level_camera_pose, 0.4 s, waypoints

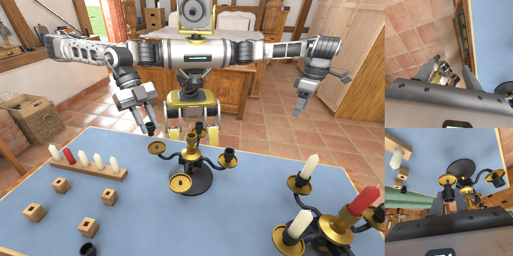R -121 309 428, 39 82 -42, 73 0 68, 26. L 395 323 569, 0 100 0, -67 0 -74, 67. Base. Camera 488, 1 59 81, 100 -1 0
R470577357539582458573500568026 L599581392500600500433500426067 B500500500

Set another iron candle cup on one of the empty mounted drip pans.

R474580353539582458573500568000
